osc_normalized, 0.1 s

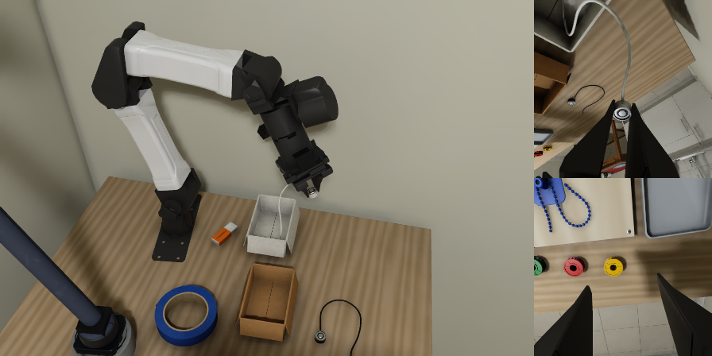R 398 -294 121, -6 4 -100, 4 100 3, 75. L 340 267 165, 44 -19 -88, 84 45 32, 19. Camera 320 -426 821, -7 74 -67, 100 9 0

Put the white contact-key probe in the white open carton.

[0.000, 0.000, 0.000, 0.000, 0.000, 0.000, -1.00, -0.011, -0.013, -0.093, 0.024, 0.014, -0.061, 0.60]
